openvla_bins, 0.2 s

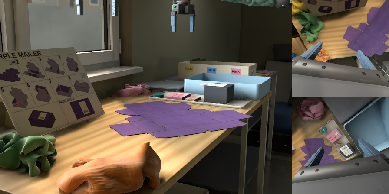R 187 -338 1729, 0 98 19, 79 -12 60, 110. L -146 -262 1061, 0 98 19, 79 -12 60, 110. Base. Camera 338, 0 -98 -19

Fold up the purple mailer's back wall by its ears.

128 128 128 128 128 128 255 128 128 128 128 128 128 255 116 160 123
